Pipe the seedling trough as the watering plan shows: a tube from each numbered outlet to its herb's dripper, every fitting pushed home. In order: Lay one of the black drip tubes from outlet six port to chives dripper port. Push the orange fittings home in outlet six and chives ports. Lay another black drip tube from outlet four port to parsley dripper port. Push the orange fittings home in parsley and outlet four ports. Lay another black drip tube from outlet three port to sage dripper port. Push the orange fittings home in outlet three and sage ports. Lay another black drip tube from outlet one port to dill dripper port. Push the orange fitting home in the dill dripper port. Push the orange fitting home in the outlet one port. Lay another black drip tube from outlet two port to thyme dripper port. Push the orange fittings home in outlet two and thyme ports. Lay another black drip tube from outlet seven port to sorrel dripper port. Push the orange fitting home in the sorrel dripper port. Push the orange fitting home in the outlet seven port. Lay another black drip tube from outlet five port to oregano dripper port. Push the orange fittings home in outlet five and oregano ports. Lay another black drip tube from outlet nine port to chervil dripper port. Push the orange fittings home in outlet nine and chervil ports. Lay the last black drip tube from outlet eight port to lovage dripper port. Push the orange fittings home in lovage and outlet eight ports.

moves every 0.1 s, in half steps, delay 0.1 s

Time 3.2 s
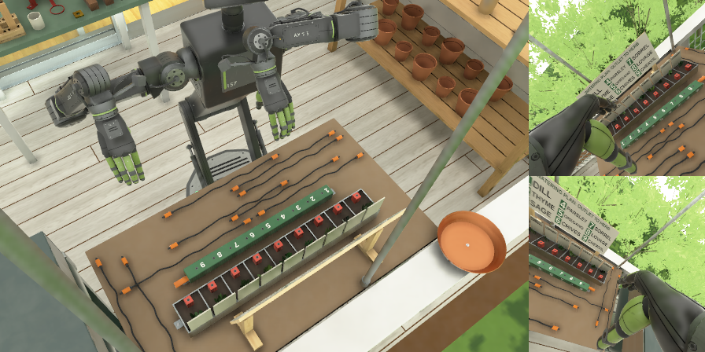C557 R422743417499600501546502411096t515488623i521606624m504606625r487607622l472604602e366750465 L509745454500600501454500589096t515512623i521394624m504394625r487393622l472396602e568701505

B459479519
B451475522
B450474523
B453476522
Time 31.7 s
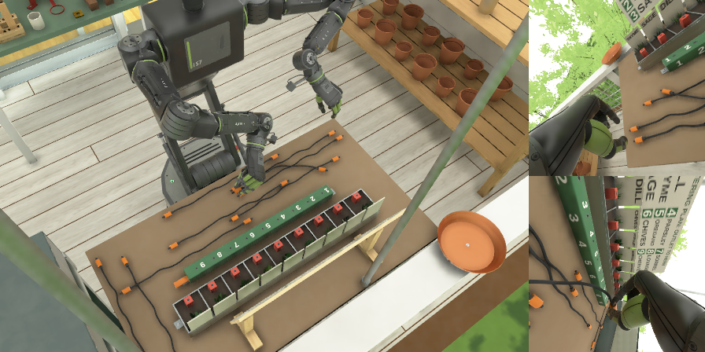C557 R488820439435562455555498417003t515533624i516557625m506545562r490543556l478542551e447748452 L566815518516599502426511566015t515474624i515433625m507456574r490460566l479461560e576753600

R422562463
R417550460
R413544459e439512479
R411540455
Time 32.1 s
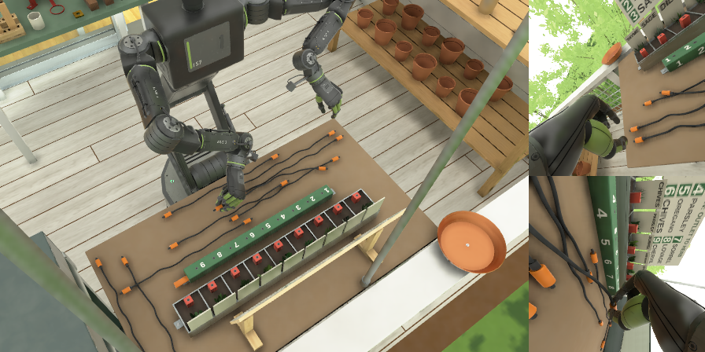C557 R469835430435562455555498417003t515534624i516557625m506545562r490543556l478542551e431756445 L566815518516599501426511566015t515474624i515433625m507456574r490460566l479461560e576753601

R410538453e419524482
R412532451e394538485
R418522450e393538493
R445510467t501513496i501489497e437520499
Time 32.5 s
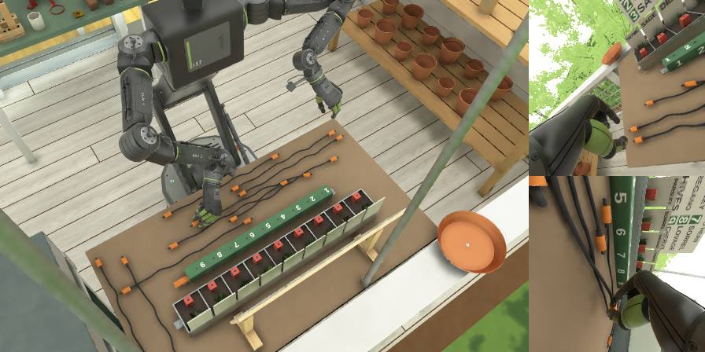C557 R452842421435562456555499417003t515534624i516557625m506545562r490543556l478542551e416760443 L566815518516599502426511566015t515474624i515433625m507456574r490460566l479461560e576753601

Rt501511496i501490497e478504500
hold
R502498502
hold
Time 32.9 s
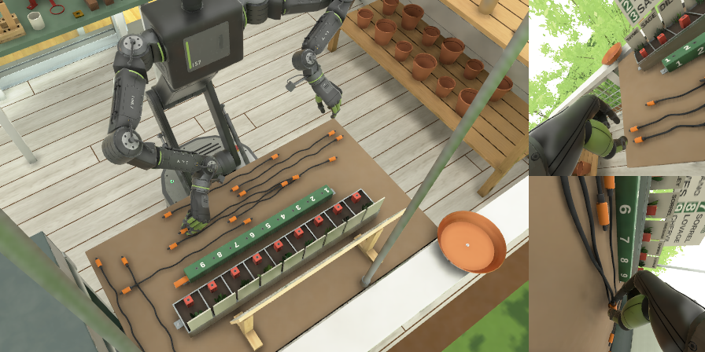C557 R446844417435562456555498417003t515534624i516558626m506545562r490543556l478542551e407763443 L566815518516599502426511566015t515474624i515433625m507456574r490460566l479461560e576753601

hold
hold
hold
hold
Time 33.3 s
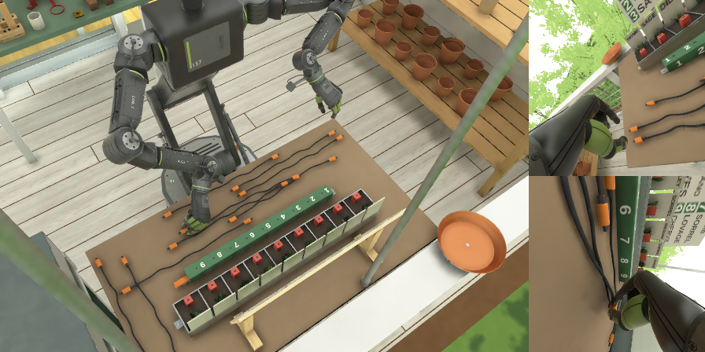C557 R446844417435562456555498417003t515534624i516558626m506545562r490543556l478542551e407763443 L566815518516599502426511566015t515474624i515433625m507456574r490460566l479461560e576753601

hold
L478506469510506490500
L460516438519512480500
R498500498 L451520423524514475500e509510340
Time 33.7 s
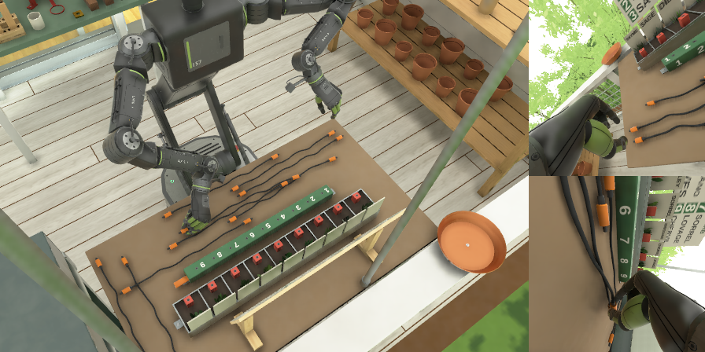C557 R446844417435562456555498417003t515534624i516558626m506545562r490543556l478542551e408763442 L565815516519598504427511567015t515474624i515433625m507456574r490460566l479461560e577754595

L452520425524514475500e490512343
L450518428524514475500e475512352
L451520432524514475500e460514361
L451520430522514476500e450518373
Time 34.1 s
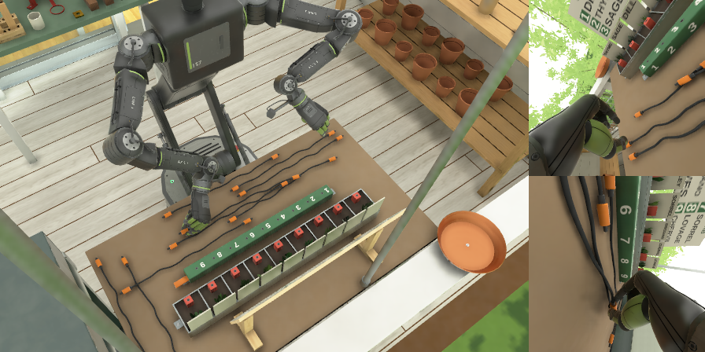C557 R446844417435562456555498417003t515534624i516558626m506545562r490543556l478542551e407763442 L555820500538591518437511577015t515474624i515433625m507456574r490460566l479461560e575756561

L453524429522514476500e440520383
L453524429524516475500e432518393
L453522429524516475500e425512402
L453522431522514478500
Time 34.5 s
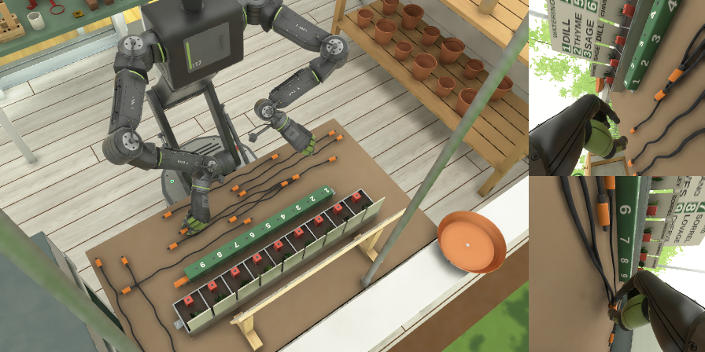C557 R446844417435562456555498417003t515534624i516558626m506545562r490543556l478542551e407763442 L545825484557577529447507585015t515474624i515433625m507456574r490460566l479461560e562760535

L458526439520514478500
L470540459514510485500
L487548482505506493500
L497532496
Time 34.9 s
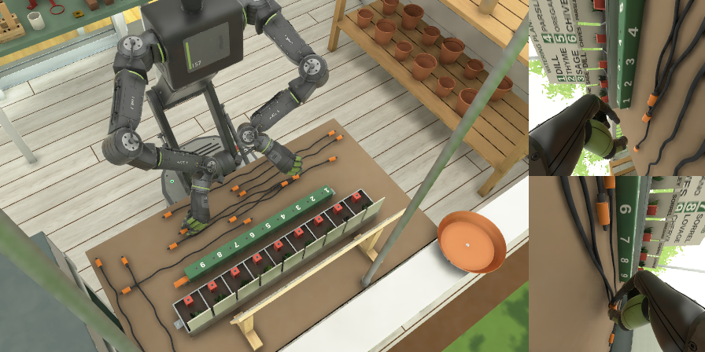C557 R445844417435562456555498417003t515534624i516558626m506545562r490543556l478542551e407763443 L536832471571562534456501590015t515474624i515433625m507456574r490460566l479461560e545767519

L500510502
hold
L500498502500500500500
hold
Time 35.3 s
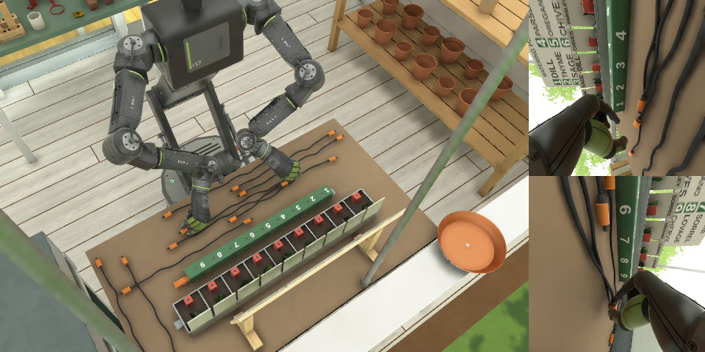C557 R446844417435562456555498417003t515534624i516558626m506545562r490543556l478542551e407763443 L536835470572562533457502590015t515474624i515433625m507456574r490460566l479461560e544768519

hold
L493520505500514500500
L489542508500526500500
L491538508500520500500
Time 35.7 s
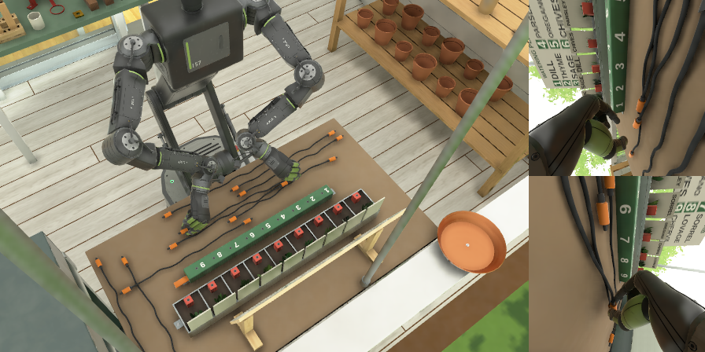C557 R445844417435562456555498417003t515534624i516558626m506545562r490543556l478542551e407763443 L536837470573561530461502592015t515474624i515433625m507456574r490460566l479461560e544769519

L497524505e493506497
L498516502e491506496
L500514502
L500508502
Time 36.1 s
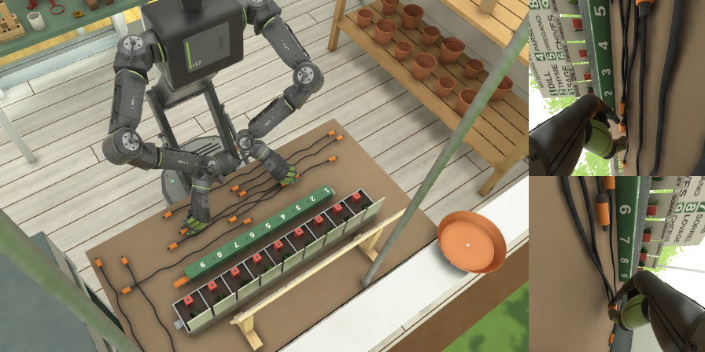C557 R445844417435562456555498417003t515534624i516558626m506545562r490543556l478542551e407763443 L535844471576561524469501595015t515474624i515433625m507456574r490460566l479461560e543772519

hold
hold
hold
L502500502
L502502500500502500500
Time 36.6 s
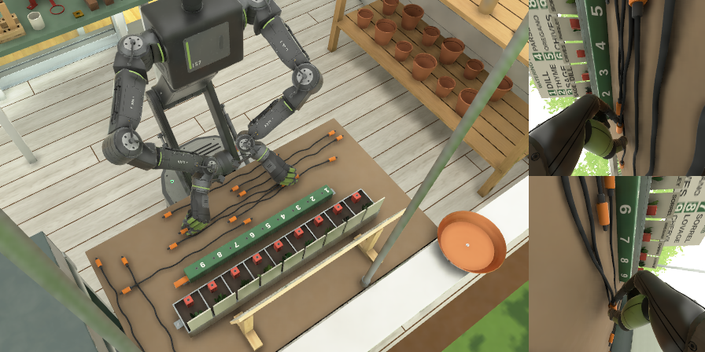C557 R445844417435562456555498417003t515534624i516558626m506545562r490543556l478542551e407763443 L535845470575561524469501595015t515474624i515433625m507456574r490460566l479461560e543772519

L502502502
hold
Rt500510497i502489496
L500498502
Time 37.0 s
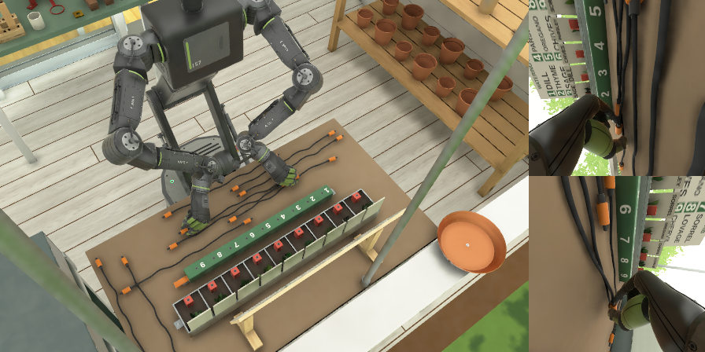C557 R445844417435562456555498417003t515534624i516558626m506545562r490543556l478542551e407763443 L535846470576561523470501595015t515474624i515433625m507456574r490460566l479461560e543773519

Lt500496500i500505500
hold
Li501505500
Lt500497500i501506500
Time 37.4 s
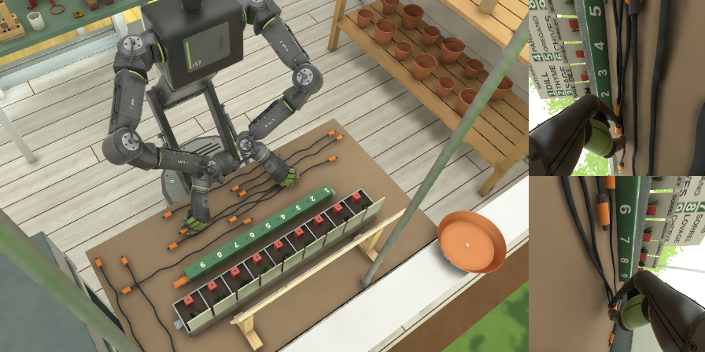C557 R445844417435562456555498417003t514534624i516557625m506545562r490543556l478542551e407763443 L535846470576561523470501595010t515471624i515436626m507456574r490460566l479461560e543773519

Lt500497500i501505500
Li500506500
Lt500497501i501506500
Lt499501500
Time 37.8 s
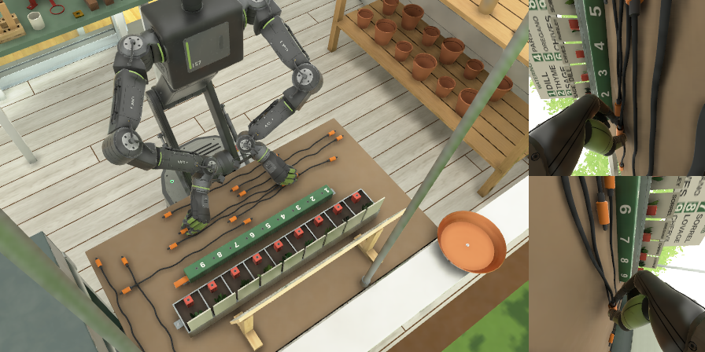C557 R445844417435562456555498417003t514534624i516557625m506545562r490543556l478542551e407763443 L535846470576561523470501595005t515469624i516442626m507456574r490460566l479461560e543773519

Lt500493498i501509497r500500499l500499499
Lt501484495i502517494m500500497r500500497l501499498
Lt502478493i504521491l501500497
Lm500500497r500500497l501500497
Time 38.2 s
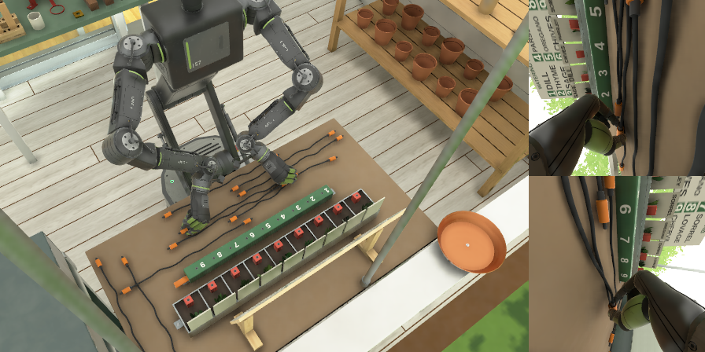C557 R445844417435562456555498417003t514534624i516557625m506545562r490543556l478542551e407763443 L535846470576561523470501595003t515468624i516445626m507456572r490460564l479461558e543773519

Lm500500497r500500497
Lm500500497r500500497l500500498
Lm500500497r500500497l500500498
hold
